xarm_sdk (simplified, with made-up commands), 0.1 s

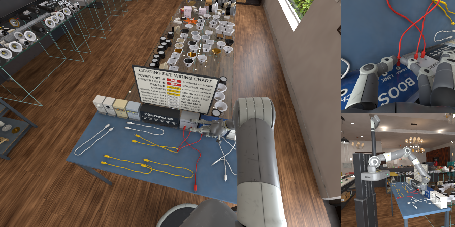R 488 435 52, -29 50 -82, -47 67 57, 5, tips 0 -14 175, 30 117 164, 0 14 177, -30 125 157. Base. Head 48 54. Camera -11 212 968, 39 44 -81, 75 -67 0
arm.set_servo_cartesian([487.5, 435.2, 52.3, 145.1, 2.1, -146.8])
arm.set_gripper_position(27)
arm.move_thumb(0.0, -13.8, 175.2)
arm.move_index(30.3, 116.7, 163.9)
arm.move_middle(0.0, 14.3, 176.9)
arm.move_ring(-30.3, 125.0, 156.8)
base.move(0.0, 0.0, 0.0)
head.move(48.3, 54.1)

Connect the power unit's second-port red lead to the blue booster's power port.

arm.set_servo_cartesian([490.1, 436.9, 52.0, 145.1, 2.3, -146.9])
arm.set_gripper_position(0)
arm.move_thumb(0.0, 7.6, 164.3)
arm.move_index(30.3, 120.7, 159.7)
arm.move_middle(0.0, -18.4, 159.0)
arm.move_ring(-30.3, 126.7, 155.8)
